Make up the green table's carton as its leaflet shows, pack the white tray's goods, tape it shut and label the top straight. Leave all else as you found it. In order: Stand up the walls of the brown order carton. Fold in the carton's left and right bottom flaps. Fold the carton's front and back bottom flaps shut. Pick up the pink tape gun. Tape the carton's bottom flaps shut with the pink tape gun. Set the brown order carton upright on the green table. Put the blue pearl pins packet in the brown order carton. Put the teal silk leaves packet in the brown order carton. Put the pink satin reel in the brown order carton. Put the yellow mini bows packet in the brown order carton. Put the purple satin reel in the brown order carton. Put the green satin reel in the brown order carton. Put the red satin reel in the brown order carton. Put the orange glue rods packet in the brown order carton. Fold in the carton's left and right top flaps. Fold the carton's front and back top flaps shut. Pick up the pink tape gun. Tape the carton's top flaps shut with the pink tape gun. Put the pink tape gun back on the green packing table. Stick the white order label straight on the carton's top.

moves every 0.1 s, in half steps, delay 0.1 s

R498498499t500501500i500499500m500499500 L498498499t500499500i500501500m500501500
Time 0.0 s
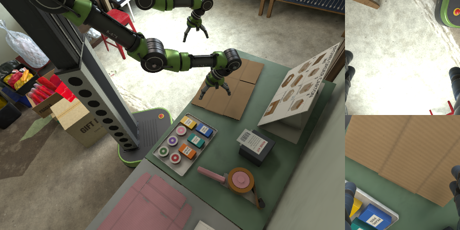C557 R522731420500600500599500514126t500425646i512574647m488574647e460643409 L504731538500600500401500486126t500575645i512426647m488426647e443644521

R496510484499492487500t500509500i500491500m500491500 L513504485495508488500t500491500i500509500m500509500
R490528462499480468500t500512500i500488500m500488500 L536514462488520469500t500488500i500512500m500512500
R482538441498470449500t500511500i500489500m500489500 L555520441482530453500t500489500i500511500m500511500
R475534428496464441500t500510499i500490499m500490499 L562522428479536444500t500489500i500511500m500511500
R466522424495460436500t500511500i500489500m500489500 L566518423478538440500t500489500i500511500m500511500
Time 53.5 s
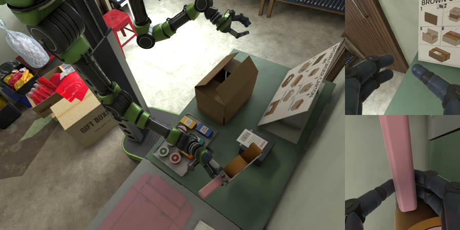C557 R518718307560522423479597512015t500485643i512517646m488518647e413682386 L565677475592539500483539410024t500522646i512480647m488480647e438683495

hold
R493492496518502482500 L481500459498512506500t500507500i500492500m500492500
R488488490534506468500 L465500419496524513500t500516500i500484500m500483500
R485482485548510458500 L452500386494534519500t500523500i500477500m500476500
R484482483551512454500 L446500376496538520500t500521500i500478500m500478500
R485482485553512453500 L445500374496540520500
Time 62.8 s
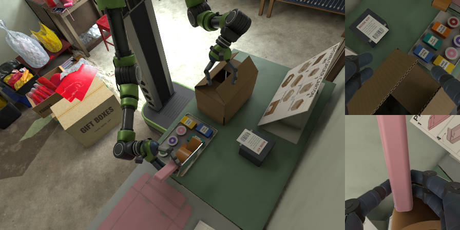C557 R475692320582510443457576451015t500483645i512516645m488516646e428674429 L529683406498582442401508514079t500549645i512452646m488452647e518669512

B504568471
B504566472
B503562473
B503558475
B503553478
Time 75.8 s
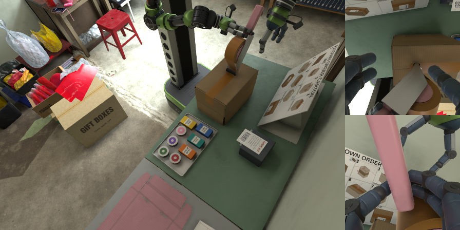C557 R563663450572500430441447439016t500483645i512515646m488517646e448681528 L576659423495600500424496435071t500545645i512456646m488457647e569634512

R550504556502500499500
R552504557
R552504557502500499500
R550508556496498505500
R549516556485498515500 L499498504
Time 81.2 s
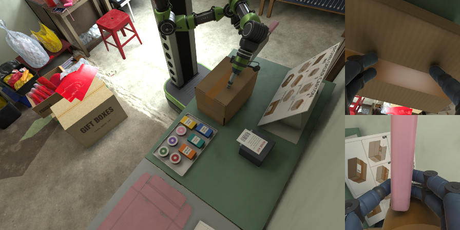C557 R593701482574504432502400496016t500482645i512517646m488514645e466683517 L543703421482598513452503412071t500546646i512459647m488457647e553643514

R495522494
Li500492501
Rm500479491
Lt500503500i500491501
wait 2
R495508496 Lt500502500i500490500
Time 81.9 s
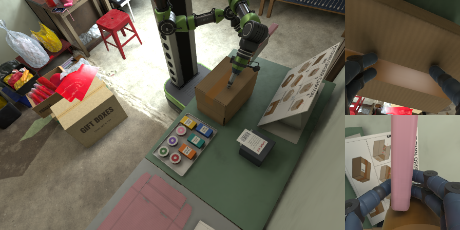C557 R593703482574505432502400496016t500482645i512517646m488514645e466683517 L543703421483598513452503412071t500546645i512458647m488457647e552643514

R493512496498500501500
R488496490506500493500 Li500489500
R482470482517500486500
R476448476525500478500 Li500491501
R473440471528500475500
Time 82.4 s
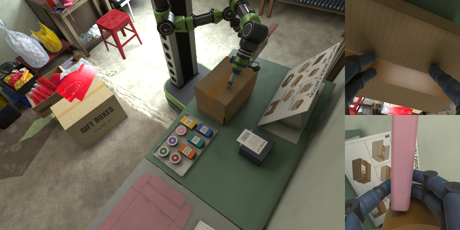C557 R591701480574505433494401487016t500482645i512517646m488513645e463683517 L543703421482598513452503412072t500545645i512455646m488457647e552643514

R470440468528500475500
R468440466528502475500 Lt500503501i500493501
R466442465529502473500 Lt500503501
R465446463529500473500
R464448460529500473500
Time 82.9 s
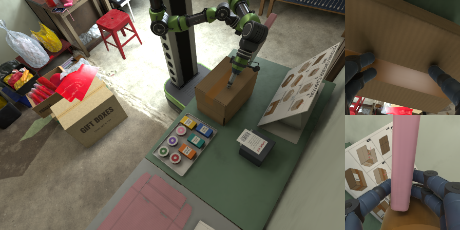C557 R585689474575504433474410466016t500482645i512517646m488513645e455683519 L543703420482598513452503412072t500545646i512455647m488457647e552643514

R460452459529500473500 Li500494500
R458454457529500473500i500473487m500481491
R458458457526500474500 Li500495500
R464464460523500478500
R475476472515500485500
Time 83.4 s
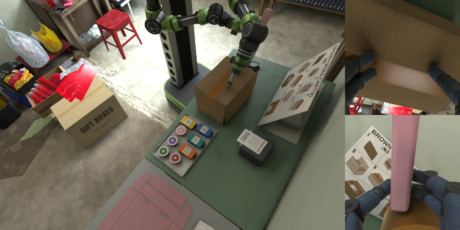C557 R578680466575503434457426447016t500482645i512517646m488513645e449682523 L543703420482598513452503412072t500545646i512454647m488457647e553643514

Li500496500
Li500496501
hold
hold
R497500497 L500520506507500504500i500497501
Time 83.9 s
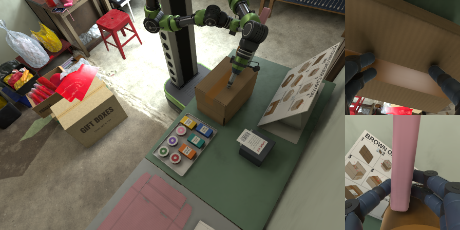C557 R576678464575503434454431444016t500482645i512517646m488513645e448682524 L543703421482598513452503412072t500545646i512455647m488457647e553643514

R495500496497500503500 L502520507510500509500t500503500
R492498491498500499500 L502522507513500512500
R487496488501500498500 L502524507513500514500
R484496483502500499500
R484496483502500499500 Li500498500
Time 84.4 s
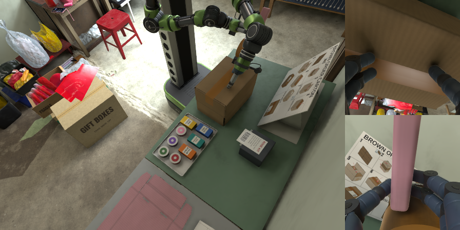C557 R575677463576502434452433443016t500482645i512517646m488513645e447682525 L543703420475595518452504413072t500545645i512455647m488457647e555635510

R487500486t500533481m500482492
R493502494499500502500 L497524510504500501500
R507498510 Li500498501
R525492528 L502516509504502499500t500505500i500496501m500497500
R538484542 L515484506501508496500
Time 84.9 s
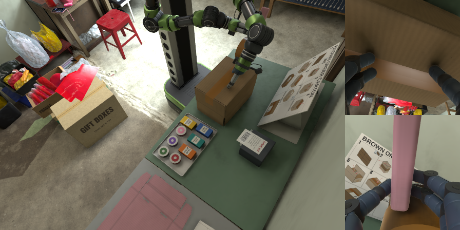C557 R575677464575502434451435442016t500482645i512517646m488514645e448682524 L543703420474595519452504413073t500545645i512455646m488456647e555634509

R544480548 L536446506498514493500i500496501m500498500
R535484539m500479491 L559414505491520489500t500505501
L576392503487524488500t500499500i500501500
L581392509484528489500t500497500i500502500
L582390511484528489500
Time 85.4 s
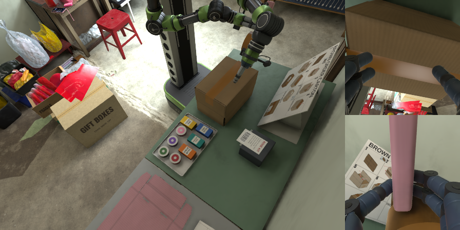C557 R582675470575502434452434442015t500483644i512517646m488515646e451682521 L555688420483597515440502420079t500549646i512452647m488454647e559637511

L582390513482526489500i500502500
L581392515483524487500
L580392517481524486500
L576398518483524487500
L554426514486518490500
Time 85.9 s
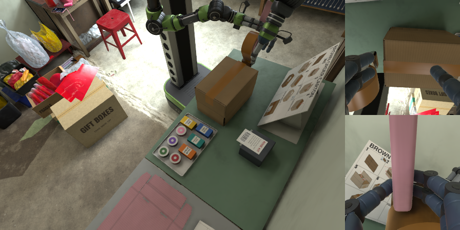C557 R582674470576502435452434442015t500483644i512517646m488515646e451682521 L572666422493600504427498432076t500548646i512454647m488454647e566635512

L531458509
hold
L501494502500500500500
hold
hold
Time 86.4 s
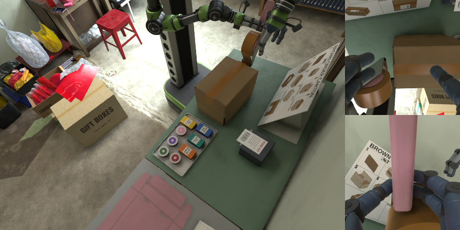C557 R582674470576502435452434442015t500483644i512517646m488515646e451682521 L576661422496600502424498435076t500548646i512454647m488454647e568634512

hold
hold
R500498506
L497500503
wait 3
R508474515481490501500
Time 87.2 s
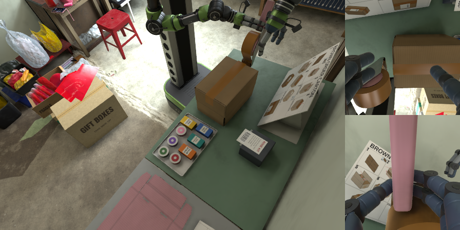C557 R582675470576502435452434442015t500483644i512517646m488515646e451682521 L575661422495600502424498435076t500548646i512454647m488454647e568634512

R516452525463478500500
R514446523446470501500
R502456509439470503500
R479470479433472508500
R458478452432478512500
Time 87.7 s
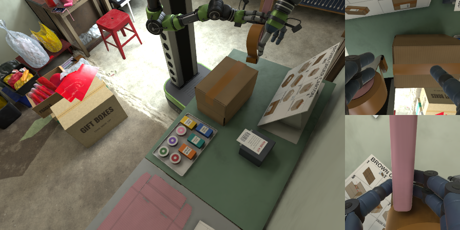C557 R584667473585486449461419457015t500483644i512517646m488515646e450682522 L575661422495600502424498435076t500548646i512454647m488454647e568634512

R436484427437484515500
R419490412445490517500
R409494405457496521500
R405500404467500522500
R402504407475502522500
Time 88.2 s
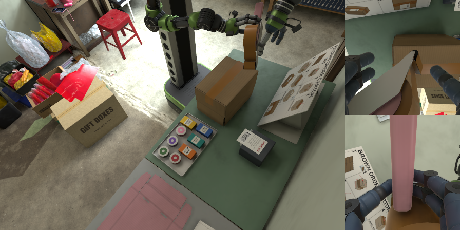C557 R569664457591480465474404487015t500483644i512517646m488515646e450682529 L575661422495600502424498435076t500548646i512454647m488454647e568634512

R399510411483502522500
R398516414488504521500
R395520416494504521500
R397526418497504518500
R397532418501502517500
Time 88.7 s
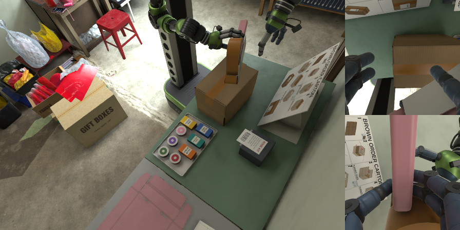C557 R548668438593491465489401497015t500483644i512517646m488515646e457682531 L575661422495600502424498435076t500548646i512454647m488454647e568634512

R398538421504502516500
R398544421508500515500
R400548421509500513500
R402552420511500512500
R407556419511498512500
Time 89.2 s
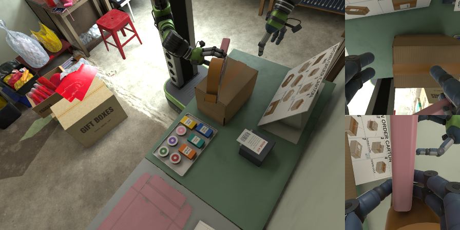C557 R527677422594501465498400492015t500483644i512517646m488515646e463683521 L575661422496600502424498435076t500548646i512454647m488454647e568634512

R409558420512498510500
R411560418512498508500
R413562419514498508500
R414562417514498508500
R416562417514498508500
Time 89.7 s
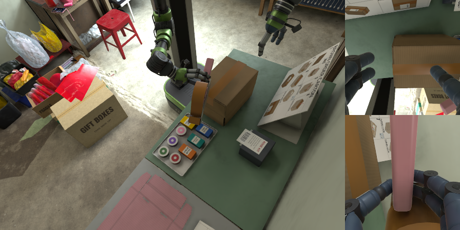C557 R508690405594509467503402481015t500483644i512517646m488515646e462682503 L575662422496600502424498435076t500548646i512454647m488454647e568634512

R414562417516498511500
R413562421518500511500
R409560424521500514500
R412554431520500516500
R435536452515500515500
